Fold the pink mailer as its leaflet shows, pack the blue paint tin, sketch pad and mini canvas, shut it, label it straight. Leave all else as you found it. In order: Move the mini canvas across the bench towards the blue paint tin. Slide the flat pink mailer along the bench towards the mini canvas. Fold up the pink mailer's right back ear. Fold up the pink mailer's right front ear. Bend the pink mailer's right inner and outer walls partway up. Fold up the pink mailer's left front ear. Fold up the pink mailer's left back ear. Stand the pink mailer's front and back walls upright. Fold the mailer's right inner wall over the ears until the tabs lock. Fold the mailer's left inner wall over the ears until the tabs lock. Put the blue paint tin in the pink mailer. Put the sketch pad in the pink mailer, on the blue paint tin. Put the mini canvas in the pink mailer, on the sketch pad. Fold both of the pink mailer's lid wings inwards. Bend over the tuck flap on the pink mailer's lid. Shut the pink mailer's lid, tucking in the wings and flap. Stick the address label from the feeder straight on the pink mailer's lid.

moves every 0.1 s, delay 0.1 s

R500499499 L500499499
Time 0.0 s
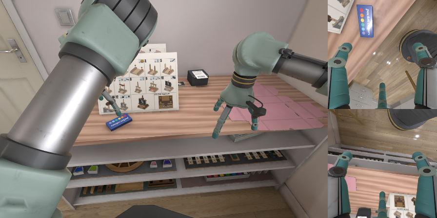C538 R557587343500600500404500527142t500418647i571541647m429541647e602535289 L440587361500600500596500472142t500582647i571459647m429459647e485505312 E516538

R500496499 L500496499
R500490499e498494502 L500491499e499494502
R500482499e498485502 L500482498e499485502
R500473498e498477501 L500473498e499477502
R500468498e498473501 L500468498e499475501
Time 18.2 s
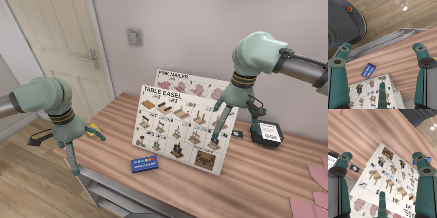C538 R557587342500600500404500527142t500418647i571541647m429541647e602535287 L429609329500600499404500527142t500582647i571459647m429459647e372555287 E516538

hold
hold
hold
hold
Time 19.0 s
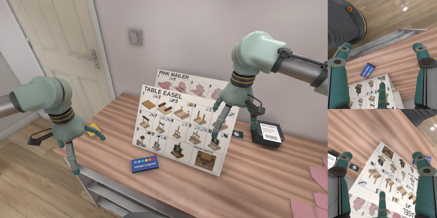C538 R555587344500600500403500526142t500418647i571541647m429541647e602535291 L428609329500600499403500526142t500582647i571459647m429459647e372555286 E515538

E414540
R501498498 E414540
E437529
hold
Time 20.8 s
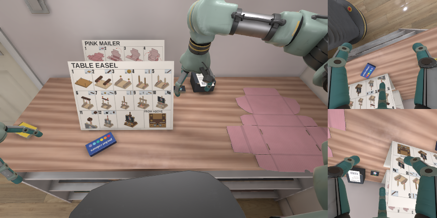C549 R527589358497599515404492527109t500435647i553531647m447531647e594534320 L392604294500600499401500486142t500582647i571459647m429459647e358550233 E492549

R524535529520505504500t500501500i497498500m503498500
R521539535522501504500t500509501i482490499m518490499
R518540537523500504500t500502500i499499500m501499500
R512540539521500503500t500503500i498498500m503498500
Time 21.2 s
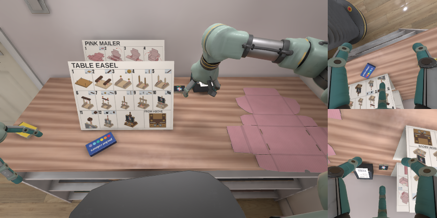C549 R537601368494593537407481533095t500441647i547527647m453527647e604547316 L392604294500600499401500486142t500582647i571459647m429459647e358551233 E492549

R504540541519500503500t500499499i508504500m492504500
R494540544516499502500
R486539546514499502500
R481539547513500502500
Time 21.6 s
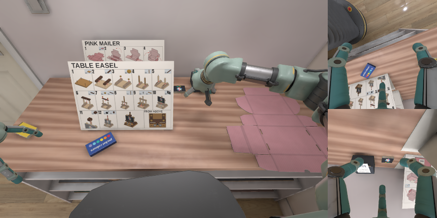C549 R539615383491582557408471527094t500444647i547527647m453527647e605562314 L392604294500600499401500486142t500582647i571459647m429459647e357551233 E492549

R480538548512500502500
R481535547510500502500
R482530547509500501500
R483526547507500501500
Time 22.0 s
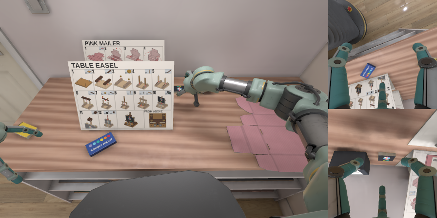C549 R532629401489573568409465522096t500444646i549528647m451528647e593574317 L392604294500600499401500486142t500582647i571459647m429459647e358550233 E492549

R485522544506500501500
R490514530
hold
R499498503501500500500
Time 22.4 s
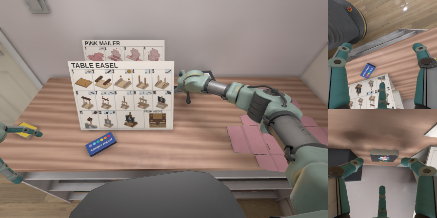C549 R527638417488568573409463520097t500444646i549528647m451528647e578580321 L392604294500600499401500486142t500582647i571459647m429459647e358550233 E492549

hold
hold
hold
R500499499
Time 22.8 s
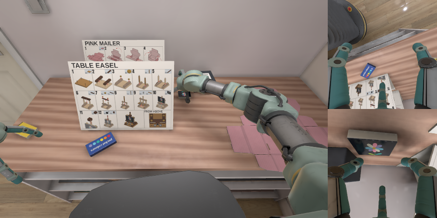C549 R526638418488567573409463520097t500444646i549528647m451528647e576580321 L392604294500600500401500486142t500582647i571459647m429459647e358550233 E492549

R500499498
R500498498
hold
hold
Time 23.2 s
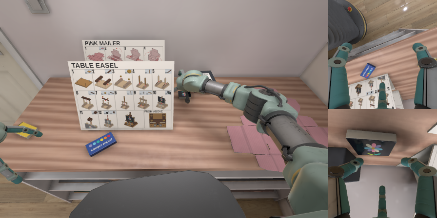C549 R526638418488567573409463520097t500444646i549528647m451528647e576580321 L392604294500600499401500486142t500582647i571459647m429459647e358550233 E492549

hold
R507499492496502500500
R513500485493505499500
R516501483492506499500
R513504486493505499500
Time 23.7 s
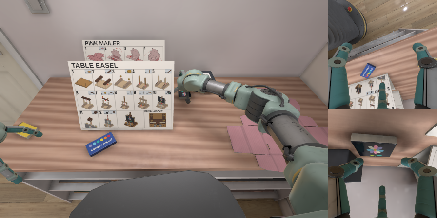C549 R528638415490570571410464523097t500444646i549528647m451528647e578580321 L392604294500600499401500486142t500582647i571459647m429459647e358550233 E492549

R507506492
R503509496
R501510498
R501510499
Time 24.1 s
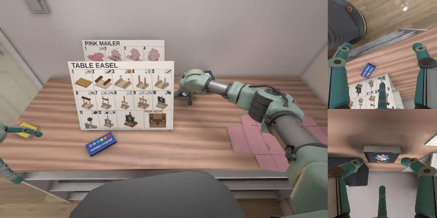C549 R531641412494574567410467529097t500444646i549528647m451528647e579580321 L392604294500600499401500486142t500582647i571459647m429459647e358550233 E492549

hold
hold
R501499498
hold
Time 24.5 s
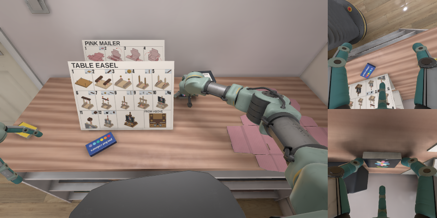C549 R531644412494574567410467529097t500444646i549528647m451528647e579581320 L392604294500600499401500486142t500582647i571459647m429459647e358550233 E492549

hold
hold
hold
R502498499
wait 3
R501500497t500506500i496498500m504498500
R502501494t500513500i490494500m510494500
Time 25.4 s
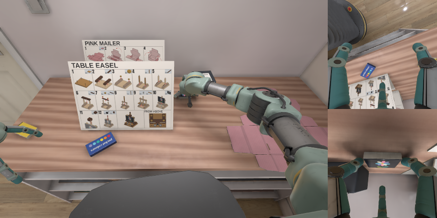C549 R531644412494574567410467529097t500444646i549528647m451528647e579581320 L392604294500600499401500486142t500582647i571459647m429459647e358550233 E492549

R505501483499500500500t500513500i490494500m510494500
R508499471t500506500i494497500m506497500e523499493
R510498461498500500500t500501500i496497500m503499500
R512498455497500500500t500505499i491493499m506497499
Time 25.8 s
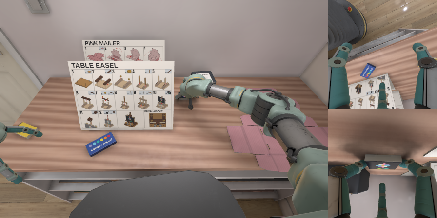C549 R533644407494575566410467530079t500453647i542525647m460523647e583582318 L392604294500600499401500486142t500582647i571459647m429459647e358550233 E492549

R513498451495500500500t500509499i488491498m510494498
R514499448494500500500
R511499446494499500500t500514498i487489497m509495498
R508500444495499500500i488487498
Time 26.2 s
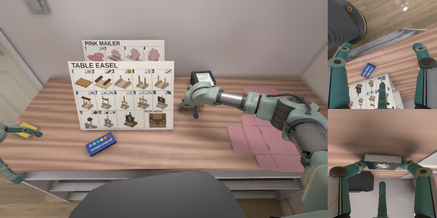C549 R537644390494578562410469531071t500453647i539526647m468518645e596581313 L392604294500600499401500486142t500582647i571459647m429459647e358550233 E492549

R502500441495498499500i489486497
R499500440495497499500i489484497m502499500e518499488
R497499440495496499500
R497499440495496500500
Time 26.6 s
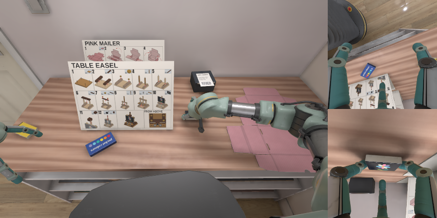C549 R538644370494582558409471531066t500455647i538527646m473515644e605582308 L392604294500600499401500486142t500582647i571459647m429459647e358551233 E492549

R496500439494497500500
R496499440495497499500i490484497
R494500441495496499500
R489500446495495499500
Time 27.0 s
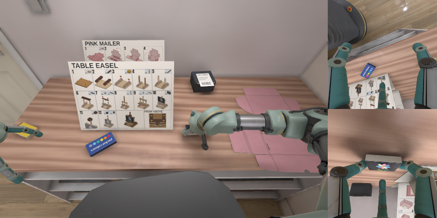C549 R537645348492585552408474528065t500455647i538526646m474515644e610583304 L392604294500600499401500486142t500582647i571459647m429459647e358551233 E492549

R477500457495494499500t500511498i491484497m499500500e484508509
R464500470495492499500
R451499482495490499500
R444500489495489499500
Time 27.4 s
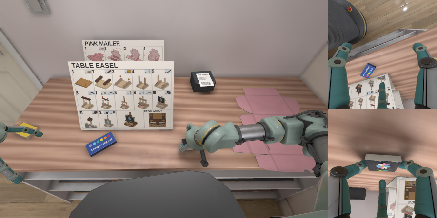C549 R529645332489588546406476523066t500454647i539525646m474515644e605586306 L392604294500600499401500486142t500582647i571459647m429459647e357551233 E492549

R441499492495489499500
R442500493496488499500
R445499496497486499500
R448499500498484500500t500513498i490484497m501500500
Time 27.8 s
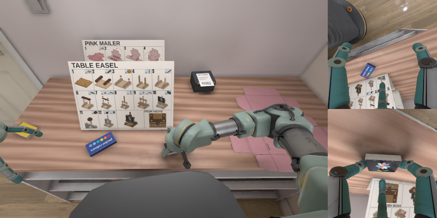C549 R509645328485591539403479511066t500454646i540525646m473515644e587588314 L392604294500600499401500486142t500582647i571459647m429459647e358551233 E492549

R450499504499483500500
R452499505500482501500
R454499505500483501500
R458499505500485501500
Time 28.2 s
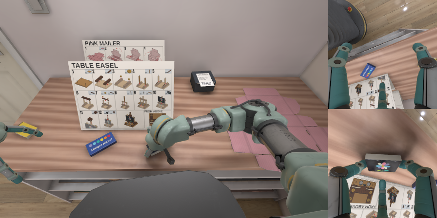C549 R490645329479592534402480491066t500454646i540525646m474515644e572589319 L392604294500600499401500486142t500582647i571459647m429459647e358551233 E492549

R466499504500490501500
R475499502
R486499501
hold
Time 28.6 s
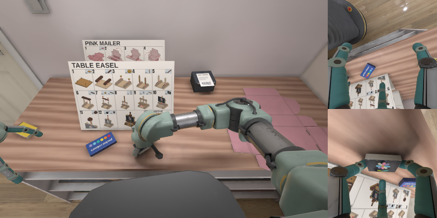C549 R477645330474591531405480477066t500454646i540525646m474515644e562589320 L392604294500600499401500486142t500582647i571459647m429459647e358551233 E492549

hold
hold
R501498499t500509499i493488499 L501498499
R501495499t500503500i497496500
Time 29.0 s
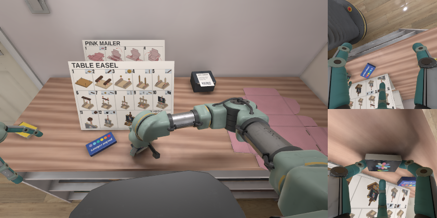C549 R475645330473591531405480477066t500454646i540525646m474515644e560589320 L392604294500600499401500486142t500582647i571459647m429459647e358551233 E492549

R501483499t500499500i501500500m499500500
R503471499499501500500t500498500i501501500m498501500
R516460498498505499500t500497500i502501500m496502500
R532458495497509498500t500496500i503502500m496503500
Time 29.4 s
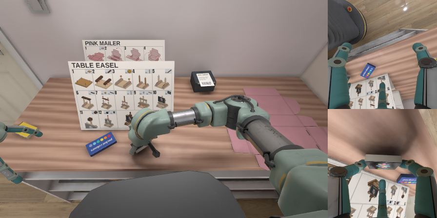C549 R475640330473591531405479478069t500453647i542526647m473515644e560585321 L392604294500600499401500486142t500582647i571459647m429459647e358550233 E492549

R545458493496512497500t500488500i511505500m481511502
R547461492496513497500t500487500i512505500m478513502
R534472494497510497500t500492500i508502500m481511502
R517486496m489506500
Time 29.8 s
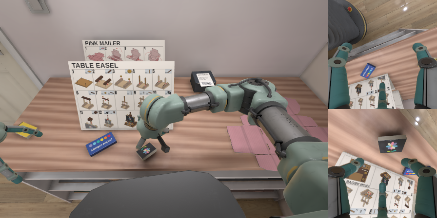C549 R488626328479593530402481491093t500442647i550530647m459524646e569572326 L392604294500600499401500486142t500582647i571459647m429459647e358550233 E492549

Ri500499500
R501499500
R501499500
hold
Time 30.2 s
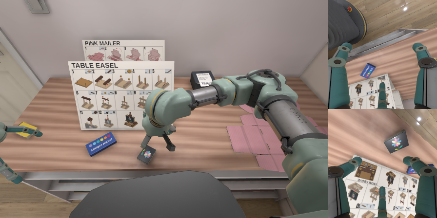C549 R492623328482594529402483496105t500440647i553530647m448530646e571567326 L392604294500600499401500486142t500582647i571459647m429459647e358550233 E492549

B496495498
B488486494
B480475490
B472465487
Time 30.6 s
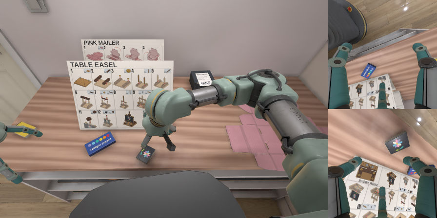C549 R493623327483594529401484496105t500440647i553530647m448530646e573567325 L393605293500600499401500486142t500582647i571459647m429459647e360550232 E492549

B466457484
B461452481
B458449479
B457448479
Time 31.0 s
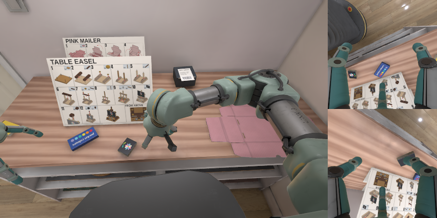C549 R493623327482594530402483496105t500440647i553530647m448530646e572567326 L393604293500600500401500486142t500582647i571459647m429459647e358550233 E492549

B458449480
B461453481
B466458483
B472466486
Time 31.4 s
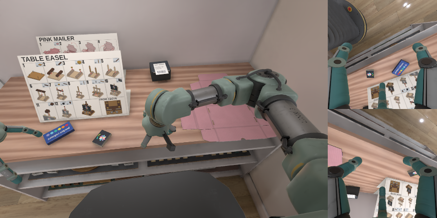C549 R492623328482594529402483496105t500440647i553530647m448530646e570567327 L392604294500600500401500486142t500582647i571459647m429459647e357550233 E492549

B480475490
B488485494
hold
hold
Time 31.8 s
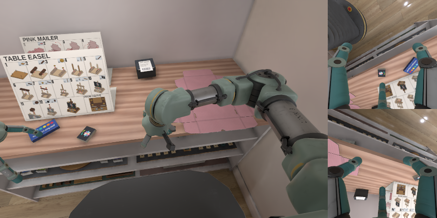C549 R491623329482594530402483496105t500440647i553530647m448530646e569568327 L391604295499600500401499486142t500582647i571459647m429459647e356551234 E492549

hold
hold
hold
hold
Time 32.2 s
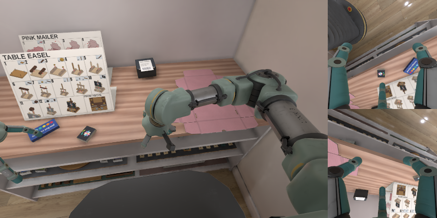C549 R492623328483594529401483496105t500440647i553530647m448530646e572567326 L392605294500600499401500486142t500582647i571459647m429459647e359550233 E492549

hold
hold
hold
hold
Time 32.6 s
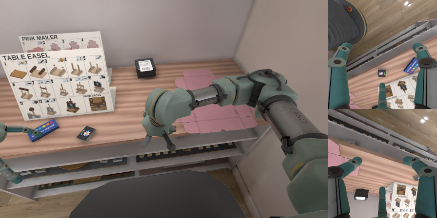C549 R492623328482594529402483496105t500440647i553530647m448530646e571567326 L392604294500600500401500486142t500582647i571459647m429459647e358550233 E492549

hold
hold
R520497511501503503500t500494500i505503500m494503500 L519499512502496498500
R538495523501507505500t500485500i512507500m487508500 L536500526505493497500
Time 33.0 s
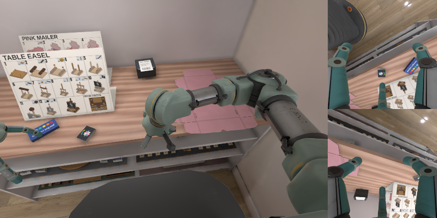C549 R492623328482594529402483496105t500440647i553530647m448530646e571567326 L392604294500600499401500486142t500582647i571459647m429459647e358550233 E492549

R553494534501509506500t500480500i518510500m482511500 L551501537506490495500
R555493535501509507500m486508500 L554500539507489495500
R554493534501510507500t500491499 L552501538507489495500
R553493533502510507500 L550501537507489495500
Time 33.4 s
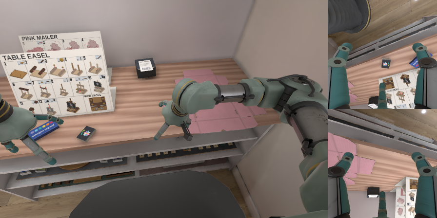C549 R509621339478592532403475506142t500420647i571540647m430541647e589568321 L409605307505600507404507474142t500582647i571459647m429459647e360553247 E492549

R552493533502510507500t500499500 L550501536507490495500
R553493533502509507500 L551501537507490494500
R553493534501509507500 L552501538507490494500
R553493533501509506500 L551501538507489494500
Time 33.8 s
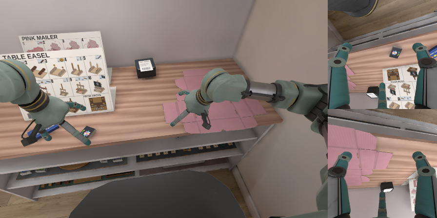C549 R528619352475589537407467517142t500418647i571541647m429541647e608568310 L427606321510598516409516462142t500582647i571459647m429459647e367556264 E492549

R553493533501510506500 L551501537507489495500
R552493533502510507500 L551501537507489495500
R552493533502510507500 L551501537507490495500
R552493533502509507500 L550501537507490495500
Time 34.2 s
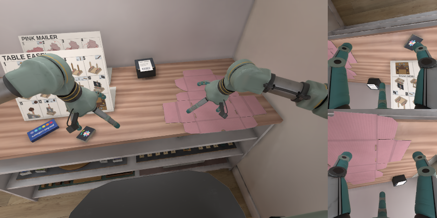C549 R547617365472587541413459527142t500418647i571541647m429541647e620566301 L446607336513596526416525452142t500582647i571459647m429459647e378558280 E492549

R552493533501509506500 L550501537507490495500
R552493534502510506500 L550501536507489494500
R551493534502510506500 L550501536507489494500e545514531
R552493533502510507500 L550502537507489494500
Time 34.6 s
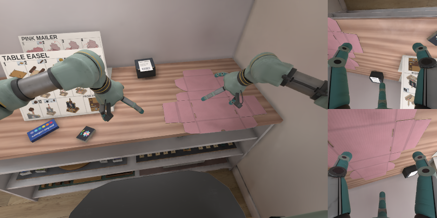C549 R565615377470584546420452536142t500418647i571541647m429541647e625565294 L464607350515592535425534444142t500582647i571459647m429459647e392561293 E492549

R551493533501510507500 L550502537507490495500
R551493533501510507500 L550501537508490495500
R550493533502510506500 L549501536508489495500
R550492532502509506500 L549501536507489495500
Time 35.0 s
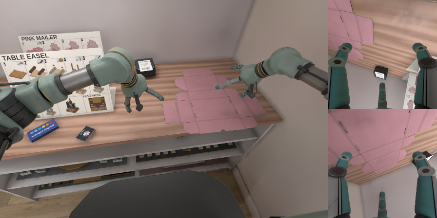C549 R584613390469580550430444545142t500418647i571541647m429541647e626564293 L482608364516588544435543438142t500582647i571459647m429459647e409565303 E492549

R551492532502509506500 L549501537507489495500
R548492531502509506500 L550501537507490494500
R533495521501507504500 L550501537508490494500
L549501537508490495500
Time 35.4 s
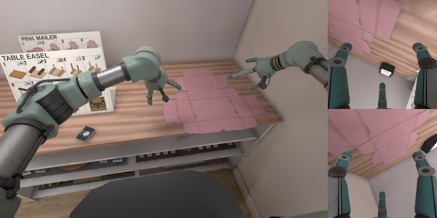C549 R602610402468577555440438551142t500418647i571541647m429541647e622565297 L500609378515583553447552433142t500582647i571459647m429459647e429568309 E492549

L549501537508489495500
L546500534507490495500
L531500522505493496500
L514499510
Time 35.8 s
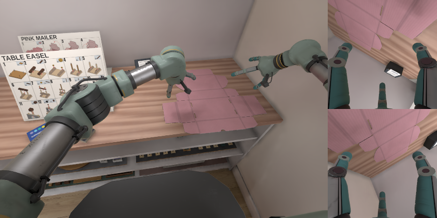C549 R604610403469577556442438552142t500418647i571541647m429541647e620565299 L518610392512578562459560432142t500582647i571459647m429459647e452568311 E492549

hold
hold
hold
hold
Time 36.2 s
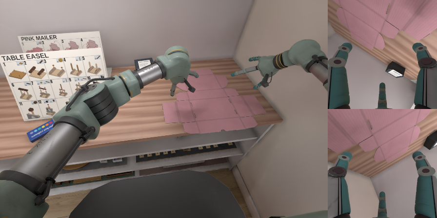C549 R604610403469577556442438552142t500418647i571541647m429541647e620565299 L520610393512577563461562432142t500582647i571459647m429459647e458568311 E492549

hold
L499498498
R498498498 L497498498
hold
